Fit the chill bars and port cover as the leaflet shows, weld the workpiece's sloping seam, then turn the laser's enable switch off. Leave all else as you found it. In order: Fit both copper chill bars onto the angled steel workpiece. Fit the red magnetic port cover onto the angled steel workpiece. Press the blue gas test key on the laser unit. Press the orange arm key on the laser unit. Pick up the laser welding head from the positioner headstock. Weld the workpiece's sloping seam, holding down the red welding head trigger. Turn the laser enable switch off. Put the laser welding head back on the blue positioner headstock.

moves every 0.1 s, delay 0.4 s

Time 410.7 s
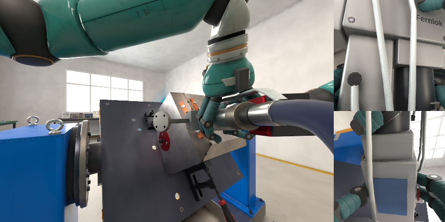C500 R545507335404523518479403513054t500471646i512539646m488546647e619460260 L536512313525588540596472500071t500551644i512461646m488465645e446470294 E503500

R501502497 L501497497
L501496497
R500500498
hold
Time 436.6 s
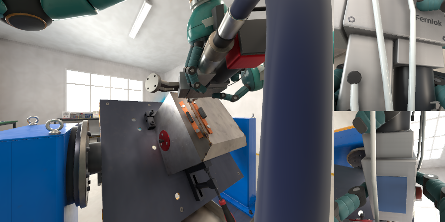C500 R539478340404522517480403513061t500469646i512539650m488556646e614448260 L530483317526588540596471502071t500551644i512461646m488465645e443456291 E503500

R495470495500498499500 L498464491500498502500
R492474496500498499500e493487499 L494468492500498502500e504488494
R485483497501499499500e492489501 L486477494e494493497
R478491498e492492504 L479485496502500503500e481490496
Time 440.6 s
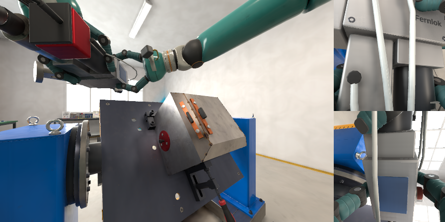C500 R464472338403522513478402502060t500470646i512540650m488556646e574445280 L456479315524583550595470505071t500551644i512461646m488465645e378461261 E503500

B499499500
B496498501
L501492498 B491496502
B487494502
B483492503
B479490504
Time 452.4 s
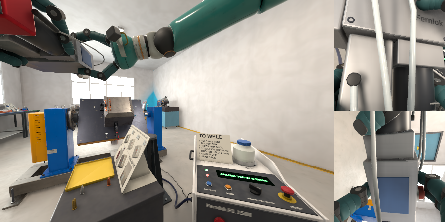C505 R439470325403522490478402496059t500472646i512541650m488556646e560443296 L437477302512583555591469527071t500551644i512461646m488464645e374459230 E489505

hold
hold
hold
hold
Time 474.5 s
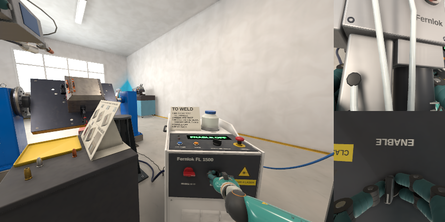C508 R563595371521532592402513518013t500489645i512516646m488521644e588550258 L425468294502583556586470541071t500551644i512461646m488464645e369460230 E480508

Rt500473499i500527499m500555495
Rt500485500m500558489
Rt500493501m500548486
Ri500503500m500524489
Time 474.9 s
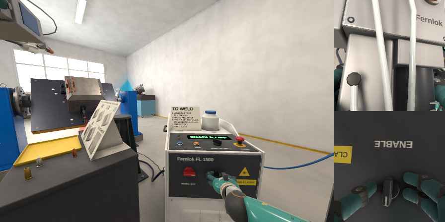C508 R563596371521533592402513517045t500467646i512532647m488529644e588550257 L425468294502583556586470541071t500551644i512461646m488464645e369460230 E480508

Rm500505498
R501499501m500480510
Ri500501501m500475513
R501499498i500501501m500472510
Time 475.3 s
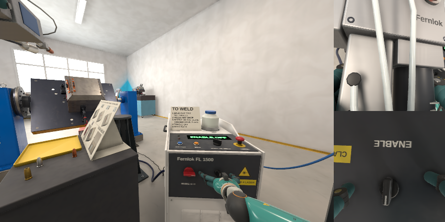C508 R563596371519533593402513516115t500441645i512557646m488590637e588550258 L425468294502583556586470541071t500551644i512461646m488464645e369460230 E480508

R503499494m500470509
R502499490m500472507
R500499485t500501500i500500499m500480503
R500498480500501501500m500495500
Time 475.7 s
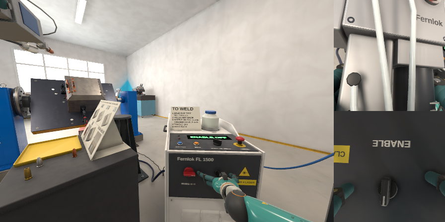C508 R562596371519533592402513516115t500441645i512558647m488588638e588550258 L425468294502583556586470541071t500551644i512461646m488464645e369460230 E480508

R499494479501500504500m500502500
R499490480501500509500m500503499
R500486482501500514500m500502499
R500484483501500516500t500499500
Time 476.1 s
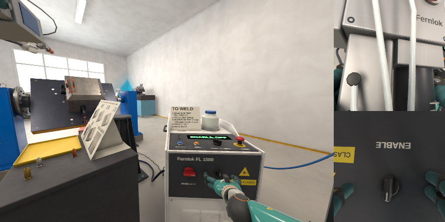C508 R562596367520533592402513517099t500441646i512558647m488556647e589550254 L425468294502583556586470541071t500551644i512461646m488464645e369460230 E480508

R499483484501500517500m500501500
R499482484500500517500
R499482484500500517500
R498482485501500517500
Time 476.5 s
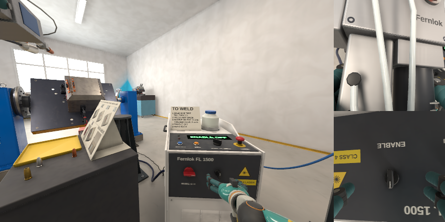C508 R562592358516535592401500517099t500442646i512558646m488557647e593549245 L425468294502583556586470541071t500551644i512461646m488464645e369460230 E480508

R496481487501500517500
R494479490500498516500
R490478493499496515500
R487476497497494515500
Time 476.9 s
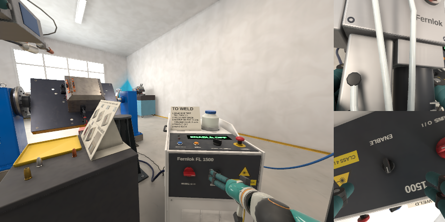C508 R561585352507538592405475517100t500441646i512558646m488558647e598547237 L425468294502583556586470541071t500551644i512461646m488464645e369460230 E480508

R484474500496492515500
R482472502495491514500
R480472503495490513500e527479528
R480472504495490513500e524479530
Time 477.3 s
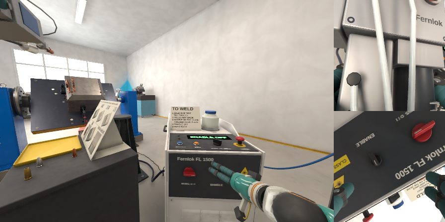C508 R557576347496538592413453515100t500441646i512558646m488558647e603543232 L425468294502583556586470541071t500551644i512461646m488464645e369460230 E480508

R480472505495491514500e520480528
R480471505495491514500e517480528
R480472504495491514500e515479527
R480473504495491514500e513479527
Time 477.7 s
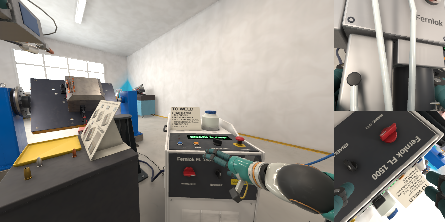C508 R549564348476542588424436509100t500441646i512558646m488558647e614536241 L425468294502583556586470541071t500551644i512461646m488464645e369460230 E480508

R480472505496491514500e511479527
R480472505495491514500e509478527
R480472505495491514500e507478527
R480472505495491514500
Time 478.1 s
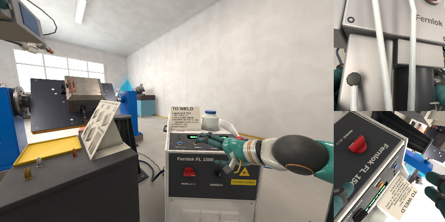C508 R539552350456541580438422506100t500441646i512558646m488558647e621527253 L425468294502583556586470541071t500551644i512461646m488464645e369460230 E480508

R480473504495491514500
R479471503496491514500
R478471500496491513500
R476470497495491512500
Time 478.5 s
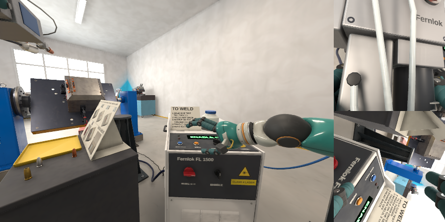C508 R530539353438535570455411505100t500441646i512558646m488558647e625518265 L425468294502583556586470541071t500551644i512461646m488464645e369460230 E480508

R475469495496490510500
R474467493497489507500
R472465490498488503500
R470465487499487500500
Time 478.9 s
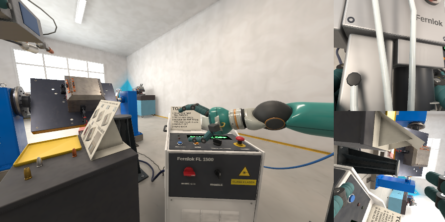C508 R520527354423525559474404507100t500441646i512558646m488558647e626509276 L425468294502583556586470541071t500551644i512461646m488464645e369460230 E480508

R471465485500487499500
R473467484500488499500e487454525
R477472486500490499500
R480476488500492499500
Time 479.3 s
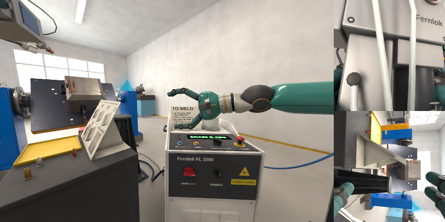C508 R507512351413519545483402508100t500441646i512558646m488558647e624496289 L425468294502583556586470541071t500551644i512461646m488464645e369460230 E480508

R481477489500493499500
R477472486500491500500e486493514
R472466483500488500500e481510518
R467462480499486500500
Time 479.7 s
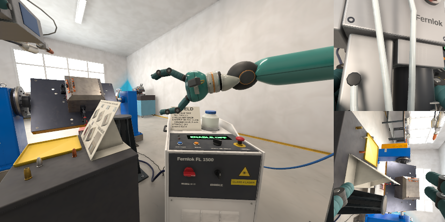C508 R495498345407521529480402505100t500441646i512558646m488558647e618476300 L425468294502583556586470541071t500551644i512461646m488464645e369460230 E480508

R466460480499487499500
R467461482500488499500
R467461482500487500500
R467464483500487500500
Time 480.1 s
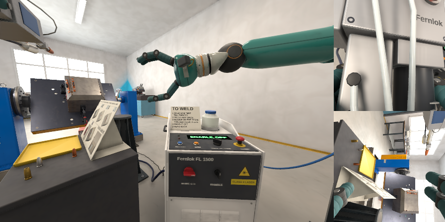C508 R484486340404521517479402503100t500441646i512558646m488558647e612471307 L425468294502583556586470541071t500551644i512461646m488464645e369460230 E480508

R468468484500488499500
R469474486499488499500e459497517
R470480489499488500500
R475487492500491500500
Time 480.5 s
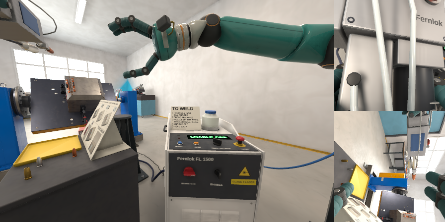C508 R469469331403522497478403500100t500441646i512558646m488558647e597474317 L425468294502583556586470541071t500551644i512461646m488464645e369460230 E480508

R482492494500493500500
R490495497500496500500
hold
R501499499
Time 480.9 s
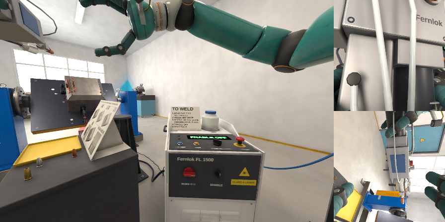C508 R455458325405523478477403496100t500441646i512558646m488558647e578474325 L425468294502583556586470541071t500551644i512461646m488464645e369460230 E480508

hold
hold
hold
hold
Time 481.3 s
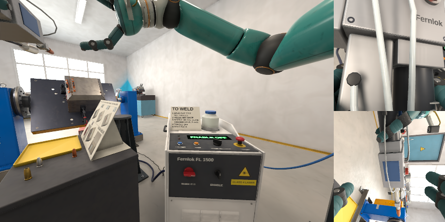C508 R449456323407524472477403495100t500441646i512558646m488558647e570475327 L425468294502583556586470541071t500551644i512461646m488464645e369460229 E480508

R502499499
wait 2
R495500498501500501500
R488501496502500501500
R481502494503500501500
R476502493503500502500
